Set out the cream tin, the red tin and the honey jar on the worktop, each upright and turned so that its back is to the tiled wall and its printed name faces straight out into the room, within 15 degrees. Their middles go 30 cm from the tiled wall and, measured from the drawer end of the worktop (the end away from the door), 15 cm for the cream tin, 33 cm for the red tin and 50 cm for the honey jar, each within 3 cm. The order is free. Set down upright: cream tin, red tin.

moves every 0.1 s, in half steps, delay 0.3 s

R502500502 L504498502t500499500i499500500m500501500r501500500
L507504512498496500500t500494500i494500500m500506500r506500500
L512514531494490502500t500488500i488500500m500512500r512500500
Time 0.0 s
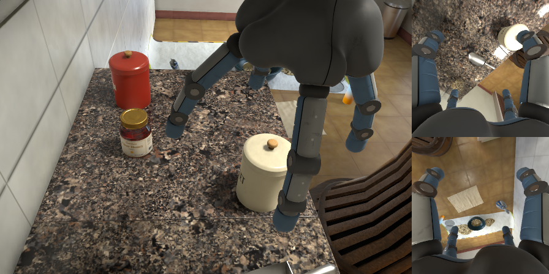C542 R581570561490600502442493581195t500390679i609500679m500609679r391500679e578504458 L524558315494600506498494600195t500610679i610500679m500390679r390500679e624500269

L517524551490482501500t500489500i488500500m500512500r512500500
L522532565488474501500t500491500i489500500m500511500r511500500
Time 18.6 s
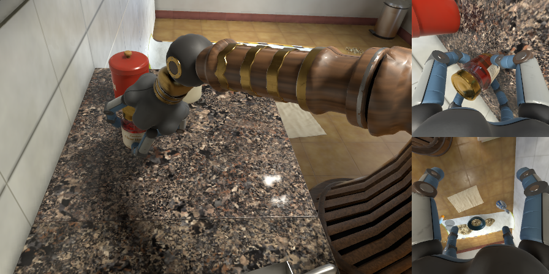C542 R581570561490600502442493581195t500390679i609500679m500609679r391500679e578504458 L470615383455583534589540521071t500544677i546501677m499453677r453501678e580525296

L527486486500464500500
L529492488500464500500
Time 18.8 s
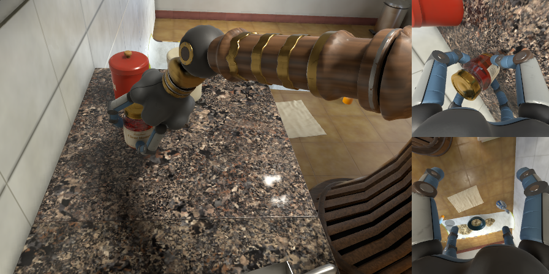C542 R581570561490600502442493581195t500390679i609500679m500609679r391500679e578504457 L472613381451583528586540532071t500544677i546501677m499453677r453501678e581521295

L527492490500464500500i458496479
L527494490500464500500
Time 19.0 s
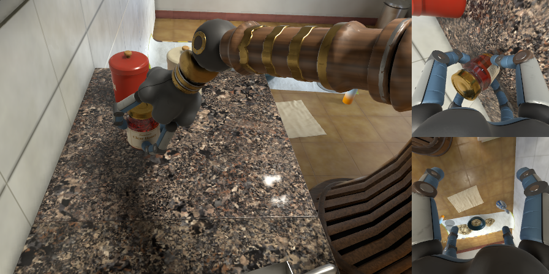C542 R581570561490600502442493581195t500390679i609500679m500609679r391500679e578504457 L475612379448583521581540544071t500544677i546501677m499453677r453501678e582520294

L525494487500464500500
L525494487500464500500
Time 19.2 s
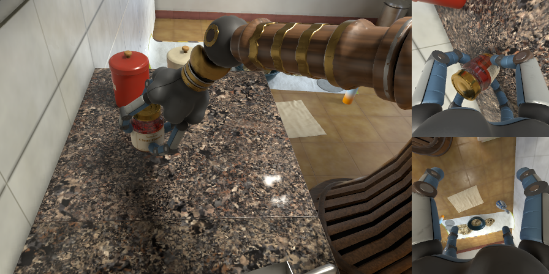C542 R581570561490600502442493581195t500390679i609500679m500609679r391500679e578504457 L477612378445583514574540554071t500544677i546501677m499453677r453501678e582520294

L525492487500466500500
L525494489500466500500
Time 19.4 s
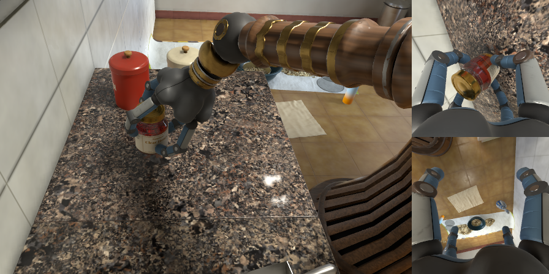C542 R581570561490600502442493581195t500390679i609500679m500609679r391500679e578504457 L480612376444583507566540564071t500544677i546501677m499453677r453501678e582521294

L527494490498464500500
L525496489498464500500
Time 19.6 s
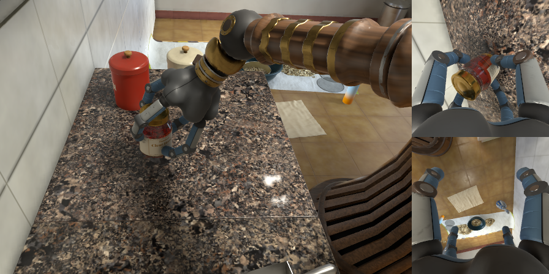C542 R581570561490600502442493581195t500390679i609500679m500609679r391500679e578504457 L482612374444583499557539572071t500544677i546501677m499453677r453501678e582522294

L525496489500464500500m503542479
L525498487500464500500
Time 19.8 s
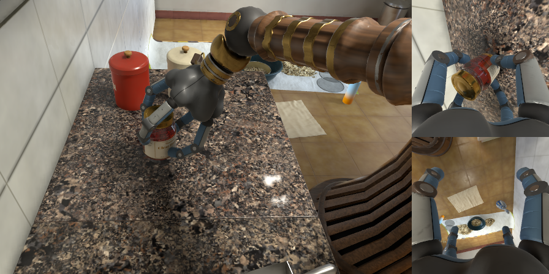C542 R581570561490600502442493581195t500390679i609500679m500609679r391500679e578504457 L484612372444583492547540579071t500544677i546501677m499453677r453501678e580523295

L525498487498464500500
L527498488498464500500
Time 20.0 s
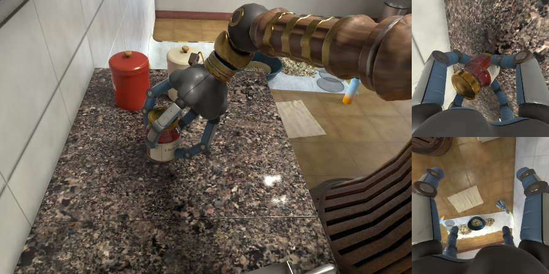C542 R581570561490600502442493581195t500390679i609500679m500609679r391500679e578504457 L487612370446583484535539585071t500544677i546501677m499453677r453501678e579524297

L527498488500464500500
L527500488500466500500
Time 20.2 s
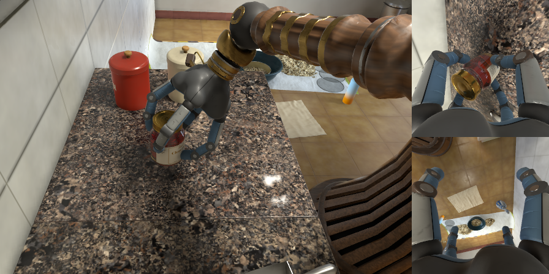C542 R581570561490600502442493581195t500390679i609500679m500609679r391500679e578504457 L489612369449583477523539589071t500544677i546501677m499453677r453501678e577525299

L525504487498466500500
L525508485498464500500
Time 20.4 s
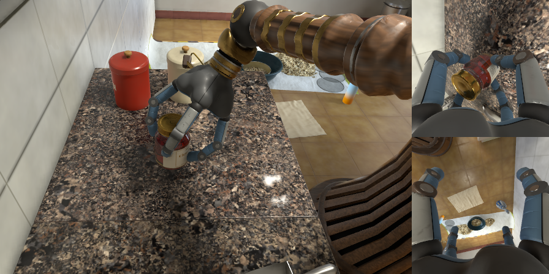C542 R581570561490600502442493581195t500390679i609500679m500609679r391500679e578504457 L492613367452583470511539591071t500544677i546501677m499453677r453501678e576526300

L525512485500466500500
L521510489500474500500
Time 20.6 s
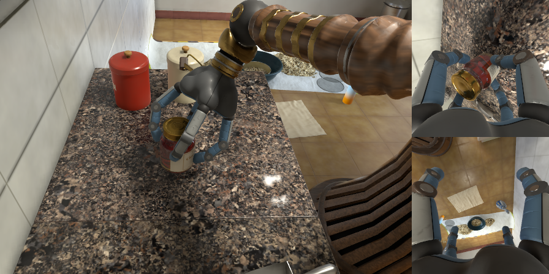C542 R581570561490600502442493581195t500390679i609500679m500609679r391500679e578504457 L495614365457583464499539592071t500544677i546501677m499453677r453501678e575528302

L516506495498480500500t500474488i458495479m504542479r543499478
L510502499
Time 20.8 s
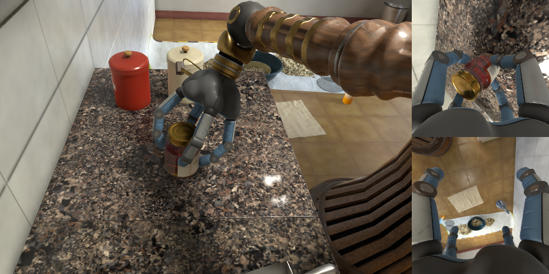C542 R581570561490600502442493581195t500390679i609500679m500609679r391500679e578504457 L497615363462583459487539591071t500544677i546501677m499453677r453501678e574530303

hold
L504494502500500500500
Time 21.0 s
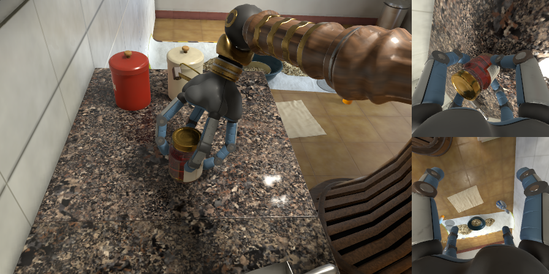C542 R581570561490600502442493581195t500390679i609500679m500609679r391500679e578504457 L499617362465583456480539590071t500544677i546501677m499453677r453501678e573532305

L504492502
L502494502
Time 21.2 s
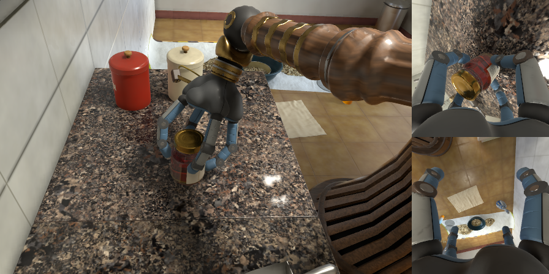C542 R581570561490600502442493581195t500390679i609500679m500609679r391500679e578504457 L499617361466583455479540589071t500544677i546501677m499453677r453501678e573532305

L500504502
L500514502500500498500
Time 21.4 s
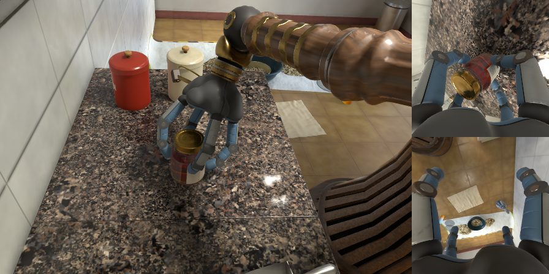C542 R581570561490600502442493581195t500390679i609500679m500609679r391500679e578504457 L499617362466583455479540589071t500544677i546501677m499453677r453501678e573532305

L500520500
L500520500500500498500
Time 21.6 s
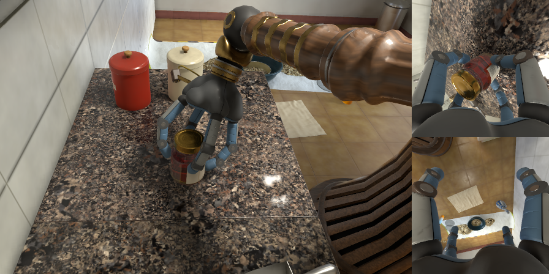C542 R581570561490600502442493581195t500390679i609500679m500609679r391500679e578504457 L499618362466583455479540589071t500544677i546501677m499453677r453501678e573532305

L502516502
L504510504
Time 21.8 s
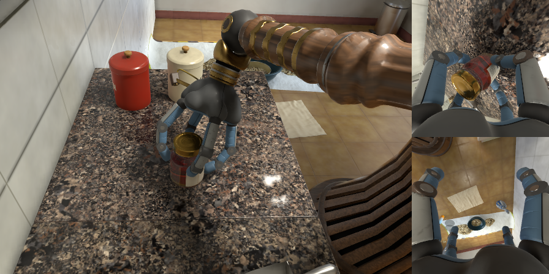C542 R581570561490600502442493581195t500390679i609500679m500609679r391500679e578504457 L498621361467583455479540589071t500544677i546501677m499453677r453501678e573534305

L504504504
hold
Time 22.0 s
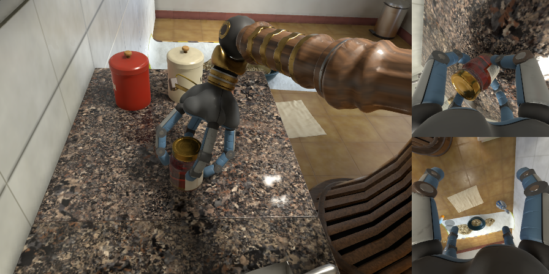C542 R581570561490600502442493581195t500390679i609500679m500609679r391500679e578504457 L498623361468583456480540589071t500544677i546501677m499453677r453501678e572535306

hold
hold
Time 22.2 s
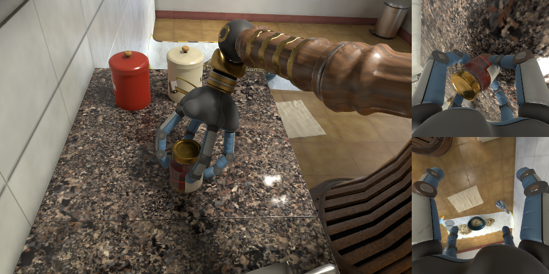C542 R581570561490600502442493581195t500390679i609500679m500609679r391500679e578504457 L498624361467583456480540589071t500544677i546501677m499453677r453500678e572536306

L502498502t500486495i477497492m502523492r524500491
L502498502500500500500t500501500i499500500m500501500r501500500
Li501500500m500499500r499500500
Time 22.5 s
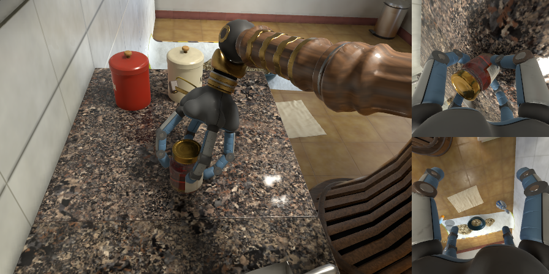C542 R581570561490600502442493581195t500390679i609500679m500609679r391500679e578504457 L498624361467583456480540590071t500544677i546501677m500453677r453500678e572536306

L504498502t500502500i501500500r499500500
Lt500502500i501500500m500500499r499500500
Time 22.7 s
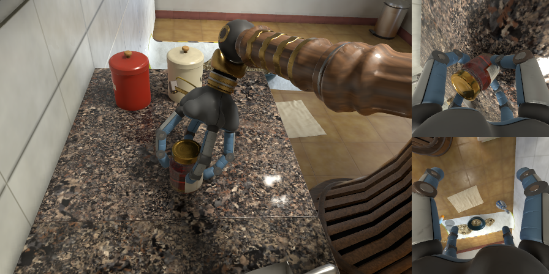C542 R581570561490600502442493581195t500390679i609500679m500609679r391500679e578504457 L498624361467584456480539590073t500544677i547501678m499452678r453500678e572536306

Lt500503500i501500500m500499500r498501500
Lt500510501i509500500m500492500r491501500
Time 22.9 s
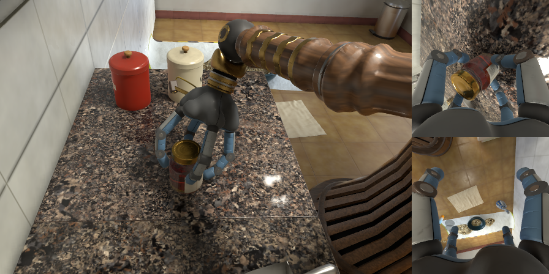C542 R581570561490600502442493581195t500390679i609500679m500609679r391500679e578504457 L498624361467584456480539590077t500546677i549501678m499450678r451500678e572536306

Lt500511501i512499500m500489500r489500500
Lt500509501i509499500m501491500r492500500
L502496500m501497500
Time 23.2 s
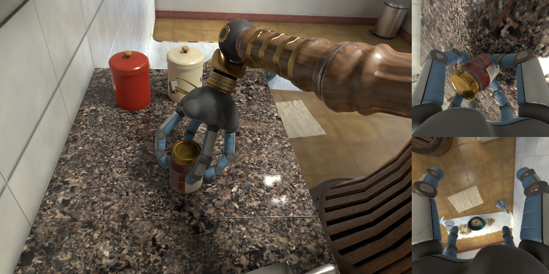C542 R581570561490600502442493581195t500390679i609500679m500609679r391500679e578504457 L498624361467584456480539590080t500548678i550501678m499449678r450500678e572536306

hold
Lt500501500
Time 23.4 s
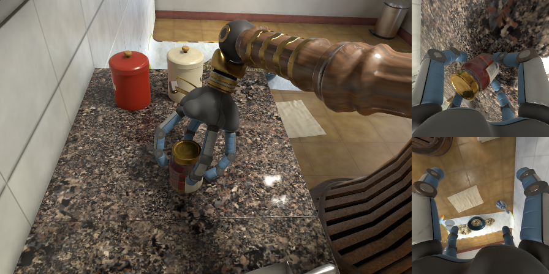C542 R581570561490600502442493581195t500390679i609500679m500609679r391500679e578504457 L498624361467584456480540590095t500556678i558500678m499442678r443500678e572536306

L504488504t500507500i506500500m500495500r494500500
L506470508t500512500i511500500m500489500r488500500e498496502
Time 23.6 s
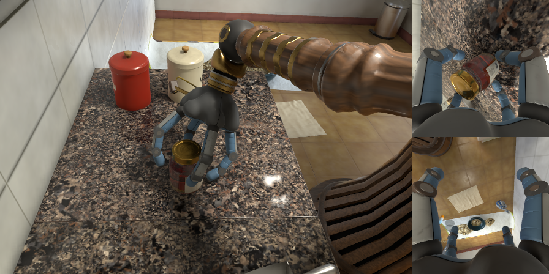C542 R581570561490600502442493581195t500390679i609500679m500609679r391500679e578504457 L498624361467584456480540590099t500559679i560500678m500440678r441500678e572536306

L505448518t500516500i516500500m500484500r483500500
L500430532t500514500i515500500m500485500r485500500
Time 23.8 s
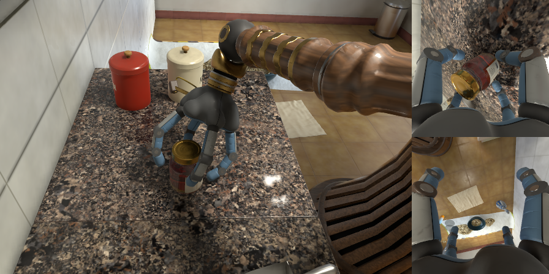C542 R581570561490600502442493581195t500390679i609500679m500609679r391500679e578504457 L499623361467584456480540590101t500560679i561500678m500440678r440500678e572535306

L491422552506496498500t500509500
L478428567514486497500
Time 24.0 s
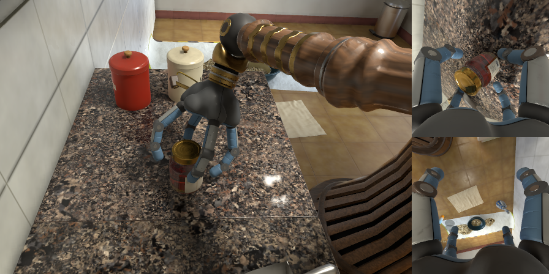C542 R581570561490600502442493581195t500390679i609500679m500609679r391500679e578504457 L499618363467584456480539590119t500570679i569500678m500431678r431500678e572533306

L470442570520480495500
L466454568524478495500
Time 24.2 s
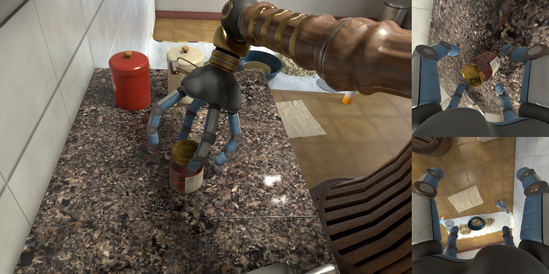C542 R581570561490600502442493581195t500390679i609500679m500609679r391500679e578504457 L498610368468584457479538590135t500578679i577500678m500423678r423500678e570529309

L464464562526476496500
L467470558526476496500
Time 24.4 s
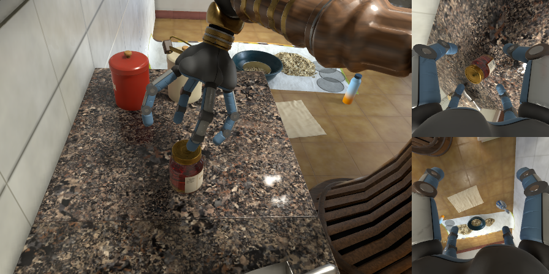C542 R581570561490600502442493581195t500390679i609500679m500609679r391500679e578504457 L495604376473588461473531591137t500579679i579500678m500422678r422500678e567528314

L467474556526476496500
L467478554526476498500e484524539
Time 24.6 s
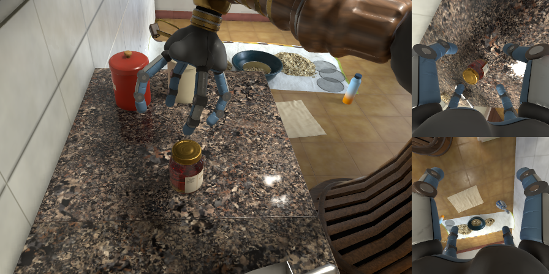C542 R581570561490600502442493581195t500390679i609500679m500609679r391500679e578504457 L490600383478592468465523591137t500579679i579500678m500422678r422500678e564529318

L467480552526476498500
L467484552528476496500
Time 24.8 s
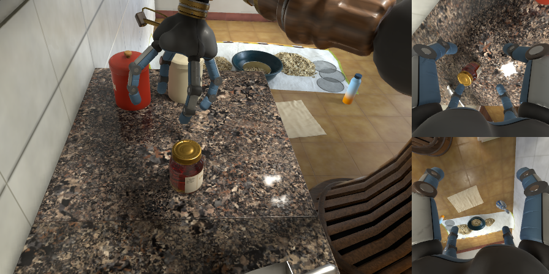C542 R581570561490600502442493581195t500390679i609500679m500609679r391500679e578504457 L487597389483595476457515589137t500579679i579500678m500422678r422500678e562530323

L465484550528478496500
L467484550526478498500
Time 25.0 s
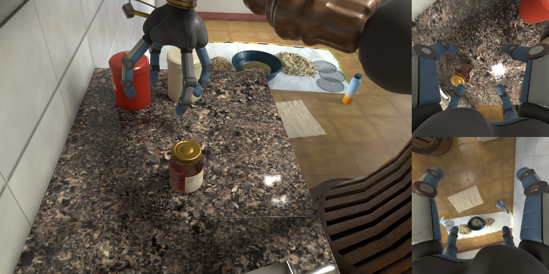C542 R581570561490600502442493581195t500390679i609500679m500609679r391500679e578504457 L483596395486598484449507586137t500579679i579500678m500422678r422500678e560532327

L467484550526476498500
L465486552526476498500
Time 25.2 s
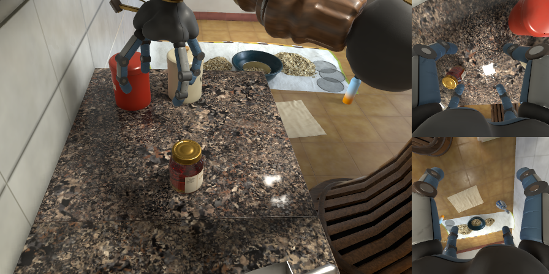C542 R581570561490600502442493581195t500390679i609500679m500609679r391500679e578504457 L479594401489599493441499581137t500579679i579500678m500422678r422500678e559534331

L463488556528476498500
L461488556528476498500
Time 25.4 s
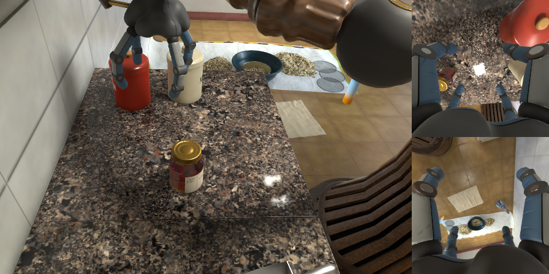C542 R581570561490600502442493581195t500390679i609500679m500609679r391500679e578504457 L475593407491600502434493575137t500579679i579500678m500422678r422500678e557535334

L458488560526476496500
L454488565526476498500
